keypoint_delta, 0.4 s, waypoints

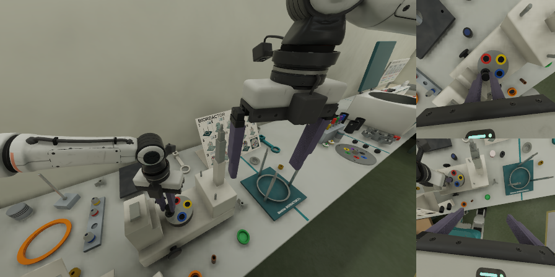R 118 211 200, 0 100 0, 99 0 16, 128. L -138 469 255, 0 100 0, 100 0 -10, 22. Base. Head -9 35. Camera 1371, 0 58 82, 100 0 0

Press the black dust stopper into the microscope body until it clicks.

R500500500 L500504500491500502508500500 B500500500
